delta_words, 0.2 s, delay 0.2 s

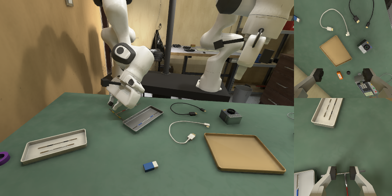R -139 336 528, -54 73 -41, -60 0 80, 26. L 304 144 440, -13 99 -1, 57 9 81, 80. Camera 396, 1 49 87, 100 -3 0

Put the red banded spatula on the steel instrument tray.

R right 62 down 3 away 66 tipaway 1 ccw 5 L right 0 tipaway 0
